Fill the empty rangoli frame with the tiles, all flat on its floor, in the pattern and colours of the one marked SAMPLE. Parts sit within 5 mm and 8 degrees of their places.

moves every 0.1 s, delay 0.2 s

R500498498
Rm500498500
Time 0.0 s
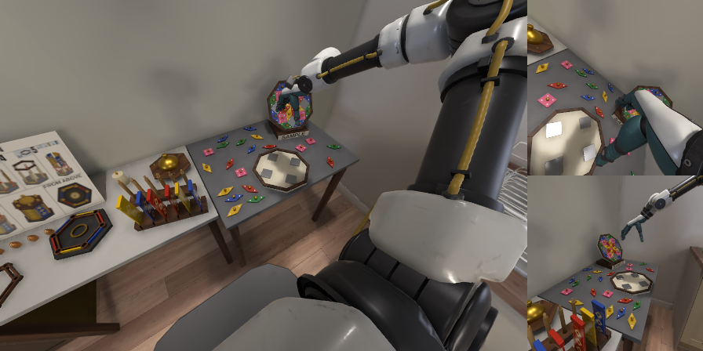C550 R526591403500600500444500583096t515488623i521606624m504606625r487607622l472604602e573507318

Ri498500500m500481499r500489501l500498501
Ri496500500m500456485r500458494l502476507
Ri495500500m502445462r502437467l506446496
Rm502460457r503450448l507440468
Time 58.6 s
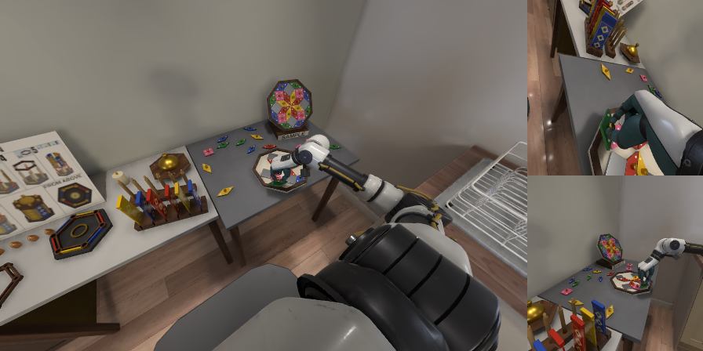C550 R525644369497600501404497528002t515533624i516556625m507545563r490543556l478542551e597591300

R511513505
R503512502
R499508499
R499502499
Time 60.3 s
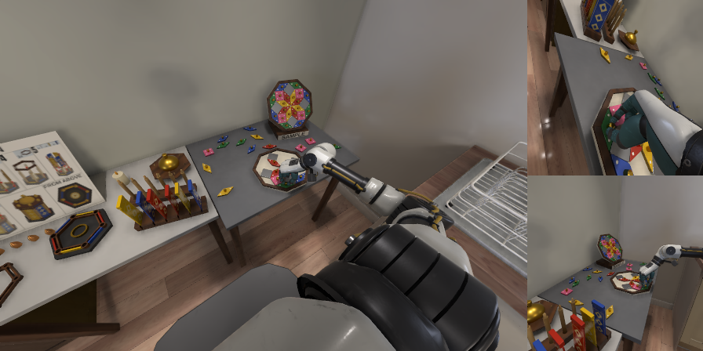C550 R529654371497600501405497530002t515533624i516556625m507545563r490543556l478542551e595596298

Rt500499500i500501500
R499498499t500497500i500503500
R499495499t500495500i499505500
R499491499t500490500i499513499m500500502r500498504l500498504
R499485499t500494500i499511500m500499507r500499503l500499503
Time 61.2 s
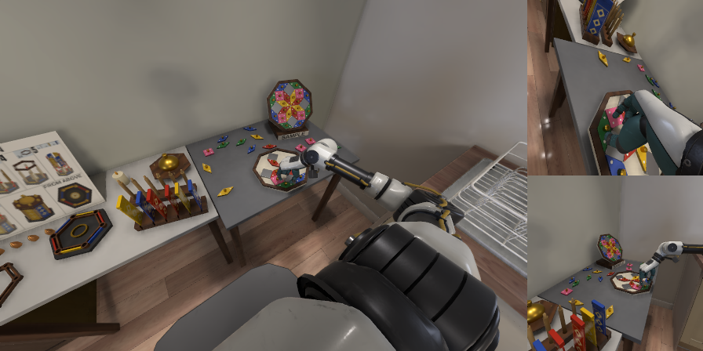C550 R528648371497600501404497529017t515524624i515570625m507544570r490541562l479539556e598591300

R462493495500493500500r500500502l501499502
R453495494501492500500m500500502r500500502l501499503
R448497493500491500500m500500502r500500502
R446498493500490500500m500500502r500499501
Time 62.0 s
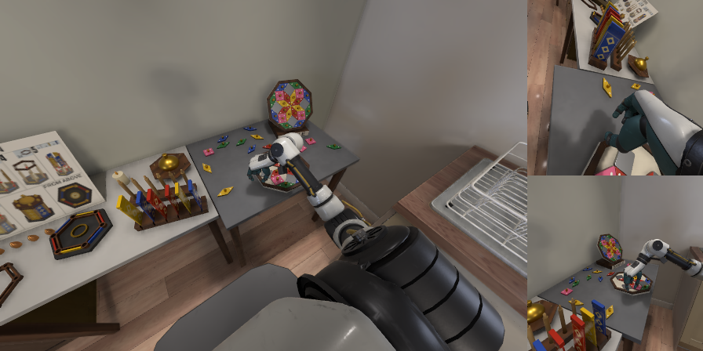C550 R493645366497600500400497507017t515525624i515570625m507543574r490540566l479539560e556620301

R448498492501490500500
R452502493501491499500
R457508493500492499500
R467515495500494500500
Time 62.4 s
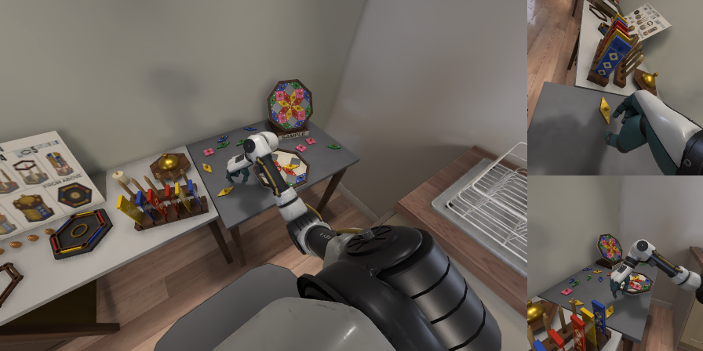C550 R473646364497600500400497494017t515525624i515570625m507543574r490540566l479539560e530622300

R477519496
R489514497501498500500
R496505498
R499499499
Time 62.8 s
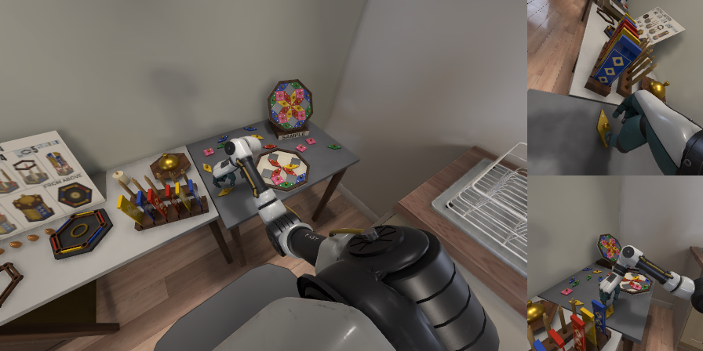C550 R463653362498600500401498487017t515525624i515570625m507543574r490540566l479539560e520621298

hold
hold
R500502499t500504500i500496500
R500507499
R501509499i500496500
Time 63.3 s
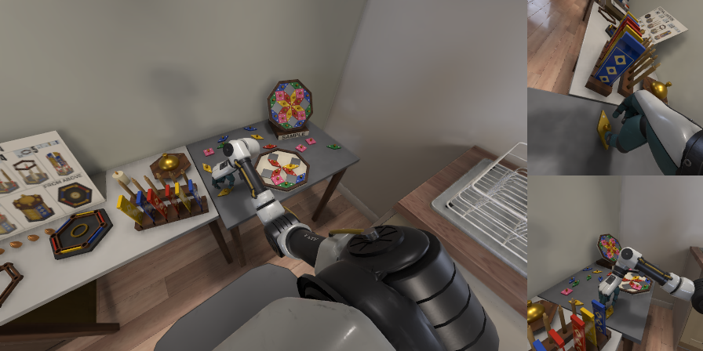C550 R463653362497600500401497487016t515525624i515569625m507543574r490540566l479539560e520621298

R500507499t500503500i500496500
R500504499i500496500
Rt500503500i500496500
Rt500503500i500496500
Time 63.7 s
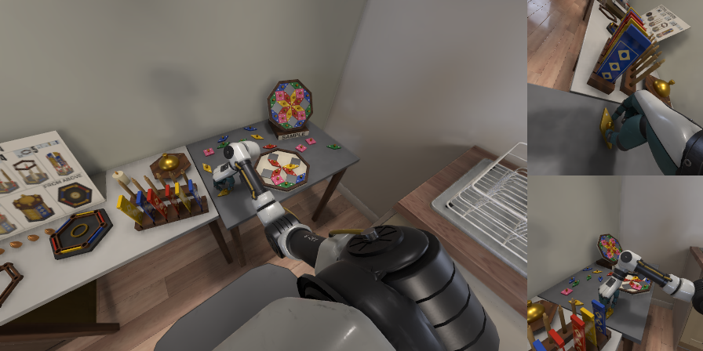C550 R463657362497600500401497487008t515530624i515563625m507543574r490540566l479539560e520622298

R500498498t500503500i500496500
Rt500503500i501496500
Rt500503500i501496500
Rt500503500i501495500
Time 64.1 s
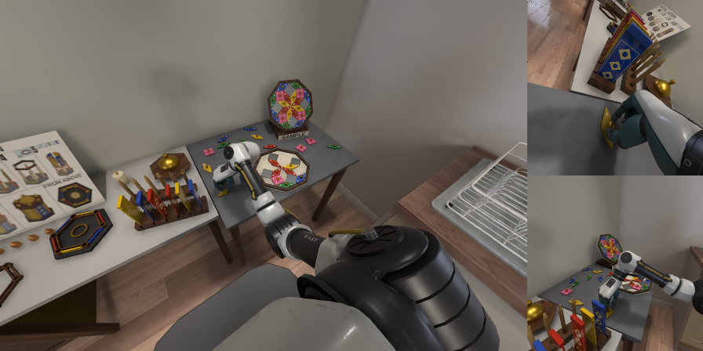C550 R463657362497600500401497487003t515533624i516559625m507543574r490540566l479539560e520622298

Rt500502499i500497499
Rt501506498i501493497m500500497r500500498l500501498
R500496499t501508498i501493497r500500497l501500497
R499492499t501509498i501493498m500500497r500500497l501500497
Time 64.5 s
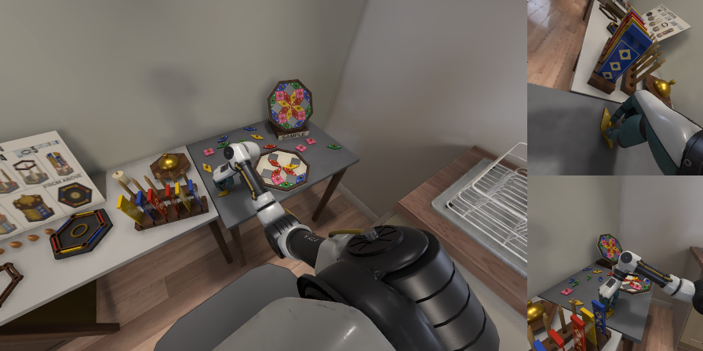C550 R463657362497600500401497487002t515533624i516557625m507543574r490540565l479539559e520622298

R499486500m500500497r500500497l501500497
R500481499m500500497r500500497
R504476501500501500500t500507498i501492497m500500497r500500497l500500498
R511474506500503500500m500500497r500500497l500500498
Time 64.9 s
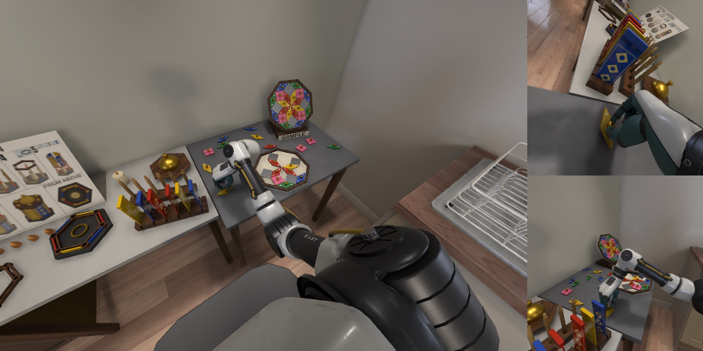C550 R463652362497600500401497487001t515535624i516558625m507544569r490540561l479539555e520621298

R521477513500507500500
R531482519500510500500t501507498m500500497r500501498l500501498
R539488524500512500500
R545493528500514500500m500500497r500501498
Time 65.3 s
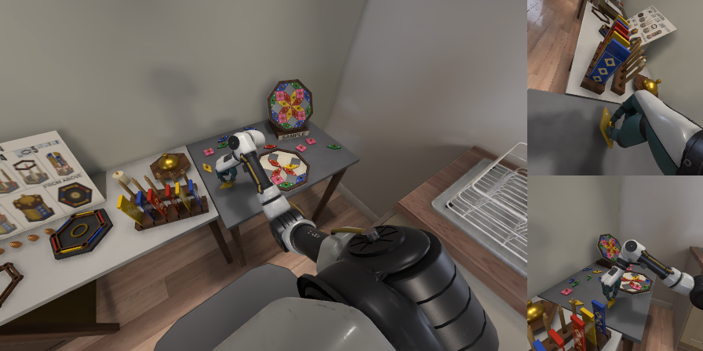C550 R470644367497600500400497496001t515534624i516557625m507544566r490540558l479539553e527620303

R548497530500515500500
R549498530500516500500m500501498r499501499l500501499
R549498530500516500500
R549498530500516500500
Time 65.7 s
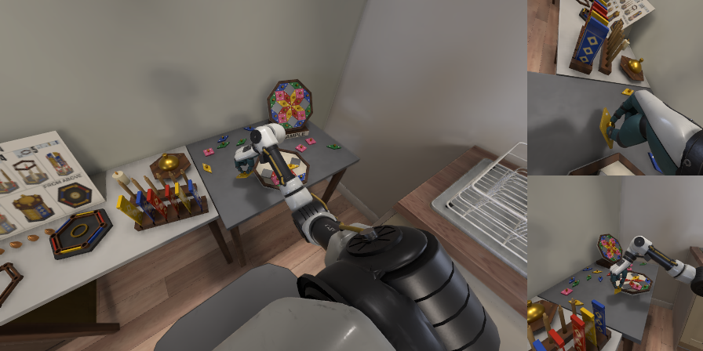C550 R489643379497600500401497516001t515534624i516557625m507544563r490541557l479540552e544617308

R547500529500515500500r500502499l500501499
R543502527501514500500
R536504522501511500500
R527509516500508500500
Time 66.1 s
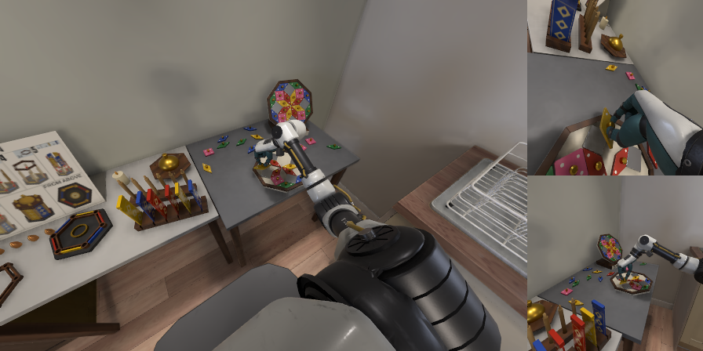C550 R507643392497600501407497536002t515534624i516557625m507545563r490543556l478542551e558611311

R517512509500506500500
R507512503
R501509499
hold
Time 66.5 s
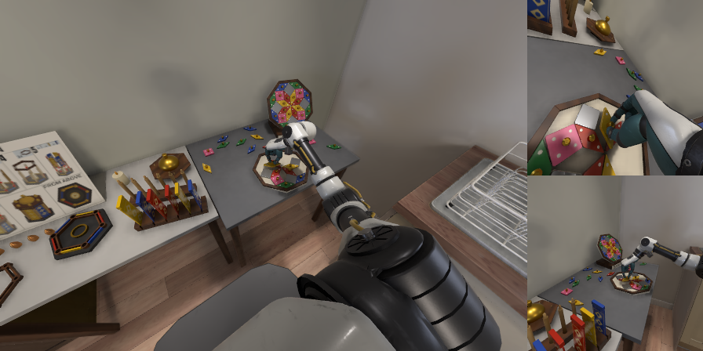C550 R515648397497600501410497544002t515534624i516557625m507545563r490543556l478542550e561609312

hold
R500498499
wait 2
R500500499501501500500
R500502499501502500500
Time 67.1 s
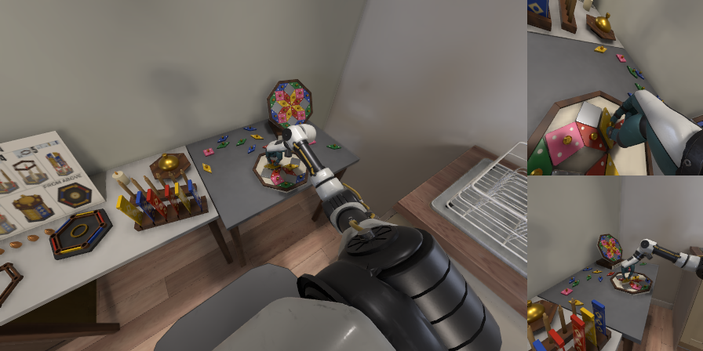C550 R515650397497600501410497544002t515534624i516557625m507545563r490543556l478542550e561610312

R500505499
R500506499500501500500
R499507499
R499505498
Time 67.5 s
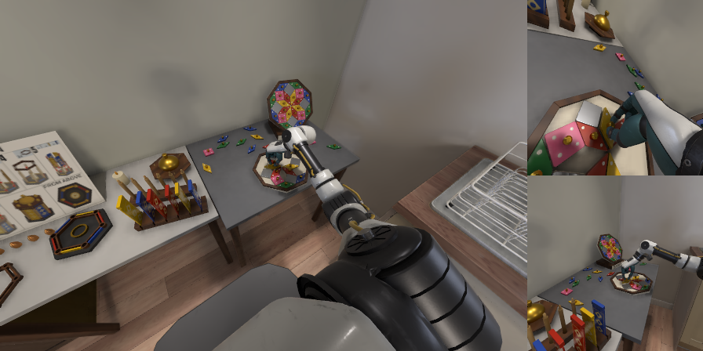C550 R515652397497600502411497546002t515534624i516557625m507545563r490543556l478542550e561611311

R499502498
hold
hold
hold
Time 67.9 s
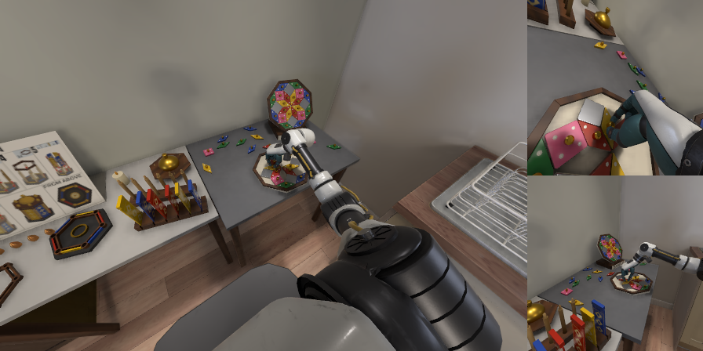C550 R515654397497600502411497546001t515534624i516557625m507545563r490543556l478542550e560611310

hold
Rt501504499i501497499
R499498499t499500500i500500501
Rt500498500i500502500
Rt500495500i499503499
R500495499t500490500i499510499m500500502r500499502l500499501
R500491499t500492500i499510500m500497504r500497504l501498505
R500484499m499499507r500499505l500499504
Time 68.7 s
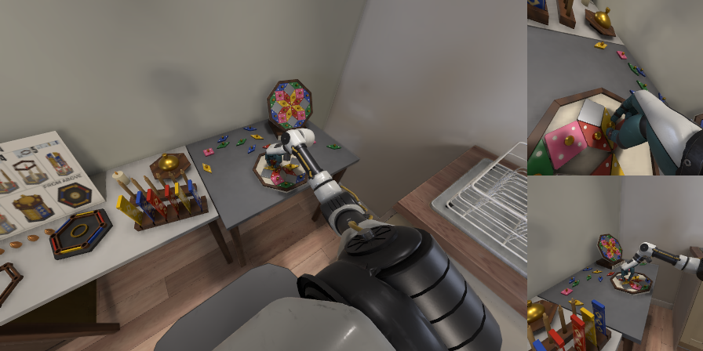C550 R515654397497600501411497546009t515529624i515562625m507545563r490543556l478542551e560611310

R501480499m499500506r500499503l501498504
R505477500m500500503r500500502l501499504
R512477500m500500502r500500502l501499504
R521478501m500500502r500500502
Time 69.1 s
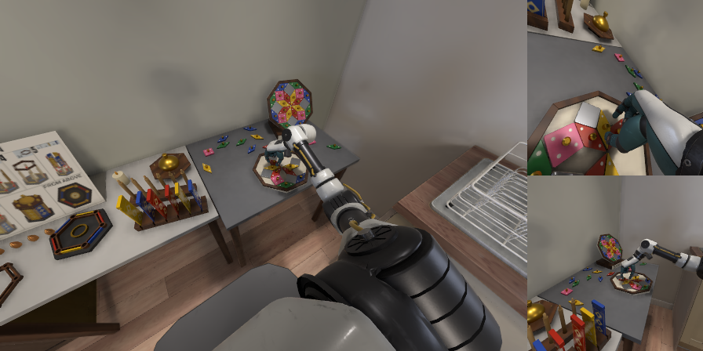C550 R516647397497600502411497546017t515524624i515570625m506543570r490541561l479539556e562609312

R527480502500499500500m500500502r500500502
R530487503m500500502r500500502l500500501
R530494503m500500502r500500502
R525498501
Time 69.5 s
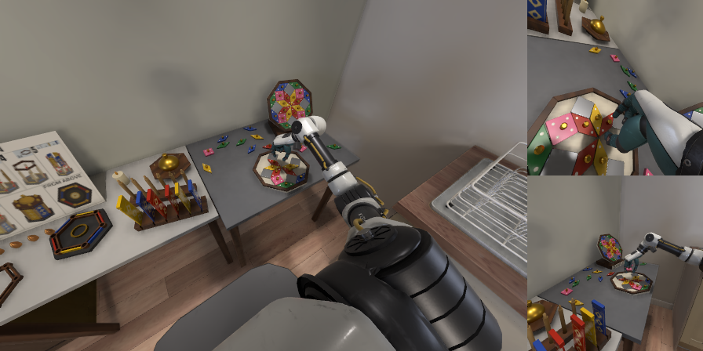C550 R527640399497600502411497545017t515524624i515570625m506543572r490541564l479539559e571603313

R518498500m500501502r500499501
R509498500r500499501
hold
hold
